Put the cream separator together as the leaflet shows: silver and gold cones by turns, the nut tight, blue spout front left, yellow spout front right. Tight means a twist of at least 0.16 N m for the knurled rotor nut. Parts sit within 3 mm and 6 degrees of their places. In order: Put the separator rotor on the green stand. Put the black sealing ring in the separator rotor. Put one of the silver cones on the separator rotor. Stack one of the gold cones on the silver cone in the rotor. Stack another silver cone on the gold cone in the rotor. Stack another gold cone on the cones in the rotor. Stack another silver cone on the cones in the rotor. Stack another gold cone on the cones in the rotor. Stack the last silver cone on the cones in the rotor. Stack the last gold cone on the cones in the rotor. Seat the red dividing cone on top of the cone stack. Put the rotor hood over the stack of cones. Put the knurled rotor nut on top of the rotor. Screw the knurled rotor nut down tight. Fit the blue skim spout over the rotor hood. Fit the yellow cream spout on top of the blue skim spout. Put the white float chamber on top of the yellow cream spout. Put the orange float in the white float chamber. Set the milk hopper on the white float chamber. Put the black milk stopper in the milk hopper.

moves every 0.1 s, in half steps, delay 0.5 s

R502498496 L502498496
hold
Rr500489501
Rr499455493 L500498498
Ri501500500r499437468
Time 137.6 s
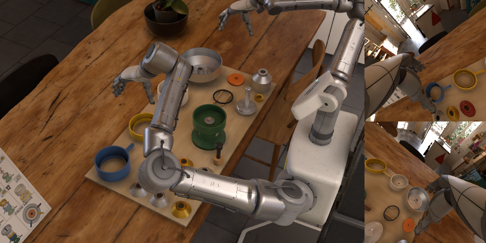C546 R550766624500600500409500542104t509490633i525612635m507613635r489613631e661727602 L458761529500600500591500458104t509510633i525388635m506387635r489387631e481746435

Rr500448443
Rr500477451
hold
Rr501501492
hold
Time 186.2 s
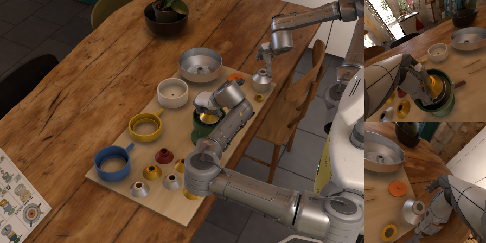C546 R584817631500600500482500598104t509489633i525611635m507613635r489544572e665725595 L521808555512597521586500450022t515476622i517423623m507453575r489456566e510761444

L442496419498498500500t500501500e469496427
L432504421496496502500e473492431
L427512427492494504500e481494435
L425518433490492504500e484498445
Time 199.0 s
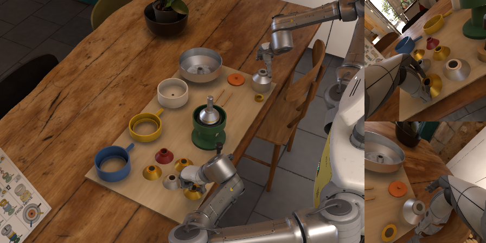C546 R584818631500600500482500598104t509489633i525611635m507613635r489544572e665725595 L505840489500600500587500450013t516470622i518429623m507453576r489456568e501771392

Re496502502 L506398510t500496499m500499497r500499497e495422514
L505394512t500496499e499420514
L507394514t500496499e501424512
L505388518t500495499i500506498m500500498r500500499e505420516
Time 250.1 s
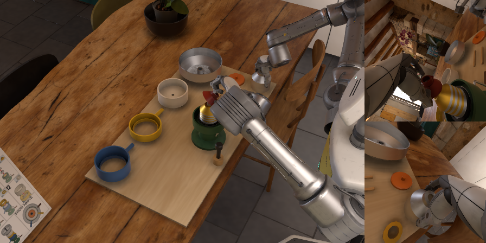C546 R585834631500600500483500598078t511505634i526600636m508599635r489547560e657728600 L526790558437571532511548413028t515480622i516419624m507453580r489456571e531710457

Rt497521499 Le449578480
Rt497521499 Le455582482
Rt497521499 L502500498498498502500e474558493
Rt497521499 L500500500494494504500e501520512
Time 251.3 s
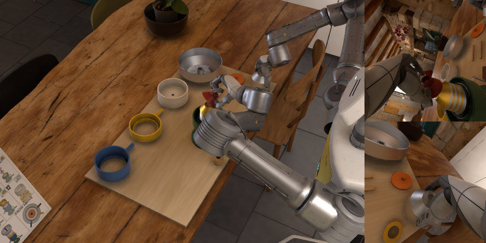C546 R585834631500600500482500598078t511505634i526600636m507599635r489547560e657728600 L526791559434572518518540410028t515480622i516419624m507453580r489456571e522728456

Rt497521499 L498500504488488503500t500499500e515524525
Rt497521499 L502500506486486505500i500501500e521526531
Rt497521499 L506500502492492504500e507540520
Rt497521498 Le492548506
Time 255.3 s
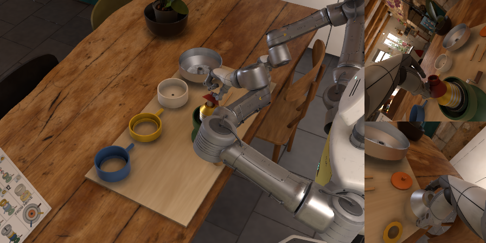C546 R585834631500600500482500598078t511504634i526599636m507598635r489547560e657728600 L524788558458591500553524418005t518462622i518430623m507453580r489457571e519737456

Rt496521499 Lt500498500i500501500m500500501r500500501
Rt496521499 Li500503500r500500501
Rt496521499 Li500504501r500500501
Rt496521499
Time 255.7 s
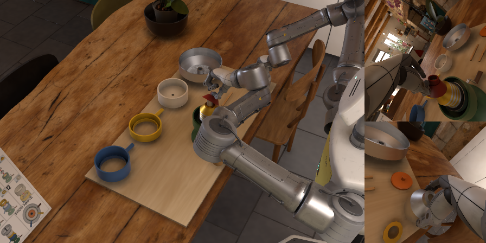C546 R585834631500600500482500598078t511504634i526599636m507598635r489547560e657728600 L524788558458591499553524418000t519456622i518430623m507453580r489457571e519737456

Rt496521499 Li501505500
Rt496521499 Li501505500e500514504
Rt496521499 Li501505500e494536502
Rt496521499 Li500505500e494548504
Rt496521499 L502498498t499507500i500499500e498540506
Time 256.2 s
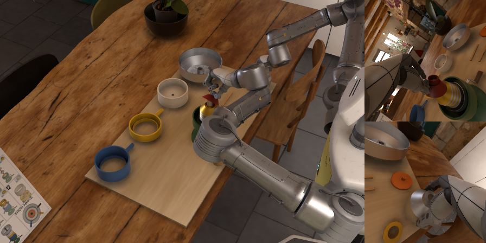C546 R585834631500600500482500598078t511504634i526599636m507598635r489547560e657728600 L524788558458591499553524418000t519454622i518434624m507453580r489457572e519737456

Rt496521499 L502496498t498510500i499494499e502508504
Rt496521499 L502494498t498512499i499491499e502490500
Rt496521499 Lt498511500i498489500e502490500
Rt496521499 L502500500498494496500t498511500i498489500
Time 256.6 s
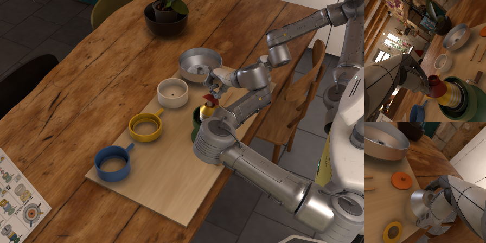C546 R585834631500600500482500598078t511504634i526599636m507598635r489547560e657728600 L524788558458591500553524418000t519454622i519439624m507453580r489457572e519740456

Rt496521499 L502506504492482490500t498511500i498489500
Rt496521499 L502508506487474483500t498510500i499491500
Rt496521499 L504508508485472481500
Rt496521499 L504508508487474483500
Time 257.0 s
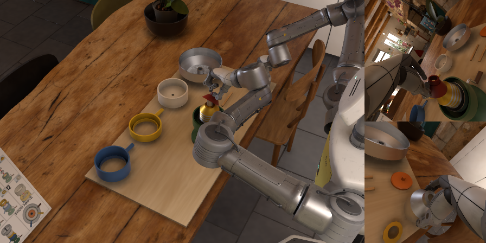C546 R585834631500600500482500598078t511504634i526599636m507598635r489547560e657728600 L524788558458591500553524418004t517463622i519435623m507453580r489457572e518744456

Rt496521499 L504510506487474485500e536518540
Rt496521499 L504510504490480490500e532524537
Rt496521499 L506514504e521526525
Rt496521499 L506510502500498500500e510520510
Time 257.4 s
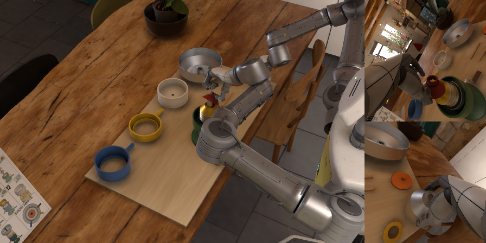C546 R585834631500600500482500598078t511504634i526599636m507598635r489547560e657728600 L524789559466593491563515424024t515477622i517421624m507453580r489457571e522743461

Rt496521499 L504506498500500500500
Rt496521499
Rt496521499
Rt496521499
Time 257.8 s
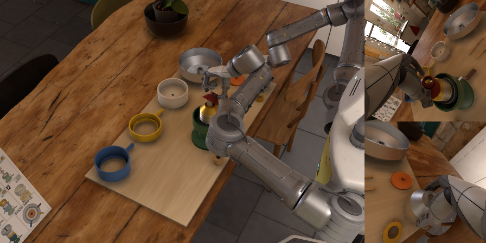C546 R585834631500600500482500598078t511504634i526599636m507598635r489547560e657728600 L525792560480595477577500436028t515480622i517419624m507453580r489457571e528746469

Rt496521499
Rt496521499
Rt496521499 L502498498t501496500i501504500
Rt496521499 L504498498t501494500i501505500e506490504
Rt496521499 Li501505500e506488504
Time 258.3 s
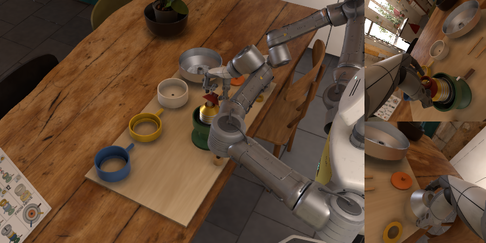C546 R585834631500600500482500598078t511504634i526599636m507598635r489547560e657728600 L526794561480595476577500436028t515480622i517419624m507453580r489457571e529749470

Rt496521499 Lt501496500i500505500
Rt496521499 Lt501496500i500505500
Rt496521499 L502498496t500498499i500503499m500500499
Rt496521499 Lt500496499i501505498m500500497r500499498
Rt496521499 Lt500496499m500500496r500500497
Rt496521499 Lt500494499i501505498r500500497
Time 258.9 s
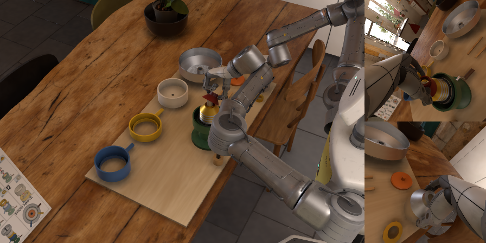C546 R585834631500600500482500598078t511504634i526599636m507598635r489547560e657728600 L526794561480595476577500437021t515475622i518424624m507453580r489457571e529747470

Rt496521499 Lt500494499m500500497r500500497
Rt496521499 Lt500495499
Rt496521499 Lt500495499r500499498
Rt496521499 Lt500496500i500504500m500500499
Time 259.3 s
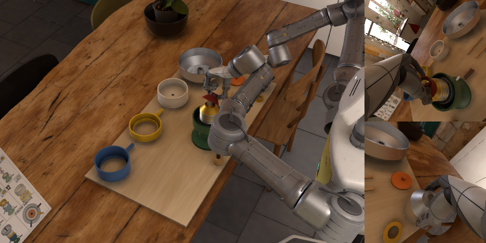C546 R585834631500600500482500598078t511504634i526599636m507598635r489547560e657728600 L526793561480595476577500436019t516474622i518426623m507453578r489456570e529747470

Rt496521499 Lt500495499m500500497r500499498
Rt496521499 Lt500496499m500500497r500499497
Rt496521499 Lt500494499i501506499m500500497
Rt496521499 Lt500494499m500500497r500499497
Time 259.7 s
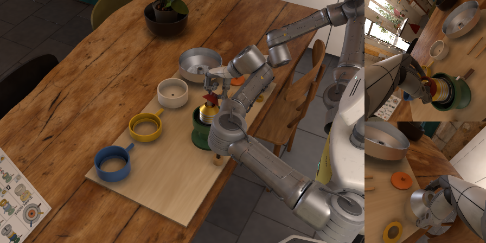C546 R585834631500600500482500598078t511504634i526599636m507598635r489547560e657728600 L526794561480595476577500436015t516472622i518428622m507453575r489456567e529747470

Rt496521499 Lt500494499i501505498m500500497r500499497
Rt496521499 L500496496t500493499i501506498m500499498e504490502
Rt496521499 L500492496t500492498i501507497m500499498e504482500
Rt496521499 L500488496504500496500t500493499i501506498e500478498
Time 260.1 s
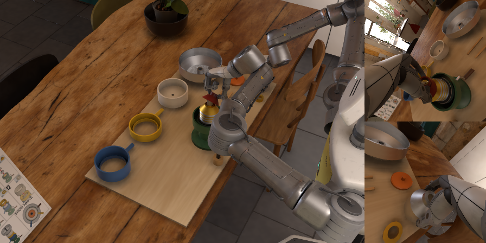C546 R585834631500600500482500598078t511504634i526599636m507598635r489547560e657728600 L526793561480595476577500436015t516471622i518428623m507453572r489455564e529747470

Rt496521499 L500488496508500492500t499497499i500503499e492480490
Rt496521499 L498486494515500489500t499496499i500504499e481482477
Rt496521499 L496486490519500483500t499497499i500503499m500500501e471484467
Rt496521499 L495486488523500477500t500496499i501504498e462498458
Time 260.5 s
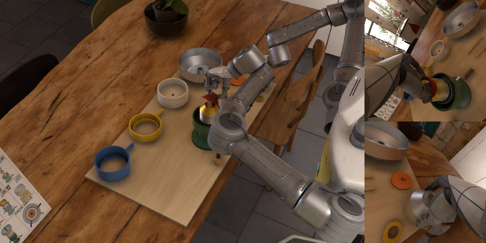C546 R585834631500600500482500598078t511504634i526599636m507598635r489547560e657728600 L526793561480595476577500436014t516471622i518429623m507452569r489454561e529746470

Rt496521499 L493486488525500475500t500495499i501506498
Rt496521499 L491488488527500475500t500493499i501507498
Rt496521499 L493490486527500475500t500492498i501508497m500500499
Rt496521499 L493492486527500475500t500491498
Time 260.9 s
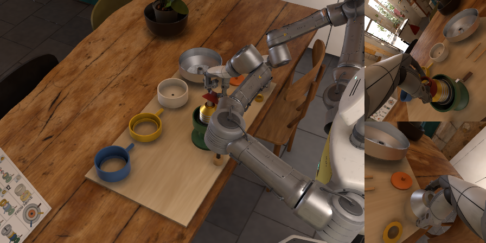C546 R585834631500600500482500598078t511504634i526599636m507598635r489547560e657728600 L526791560486598484577500436015t516471622i518428623m507452568r489454561e527742466

Rt496521499 L491494486527500475500t499492498
Rt496521499 L491496486527500475500t500491498
Rt496521499 L491498486527500475500t499492498
Rt496521499 L493500488525500477500t499491498i501508497
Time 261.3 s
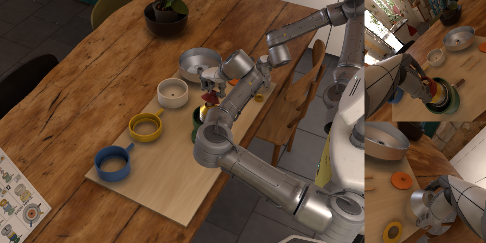C546 R585834631500600500482500598078t511504634i526599636m507598635r489547560e657728600 L525789559503600502577499436015t516471622i518429623m507452569r489454561e518744456

Rt496521499 L494500490525500477500t500490497i502510496e486566463
Rt496521499 L496500492523500479500t499492498i501508497e491564470
Rt496521499 L496500492517500483500t499493498i501507498e495550476
Rt496521499 L498500494510500492500t499497499i501503499
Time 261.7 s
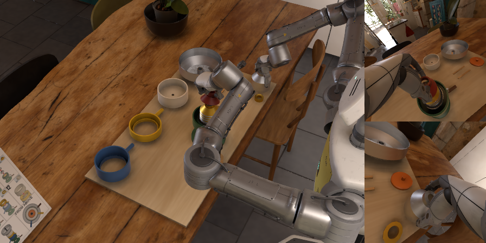C546 R585834631500600500482500598078t511504634i526599636m507598635r489547560e657728600 L523788557520595522577499436014t516471622i518429623m507452568r489454561e510753445

Rt496521499 L502500498504500498500t499497499
Rt496521499 Lt499497499m500500501
Rt496521499 L502498498t499495499i500505499
Rt496521499 Lt499495499
